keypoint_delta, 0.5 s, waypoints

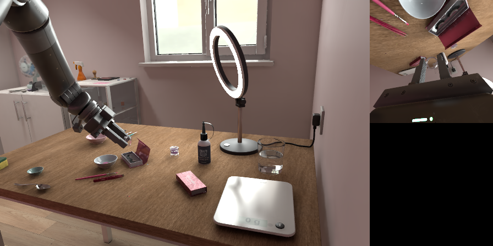R -202 290 804, 68 73 7, 6 -14 99, 30. Camera 393, -1 29 96, 100 4 0

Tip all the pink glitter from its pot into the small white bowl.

R618476468421545504440544491
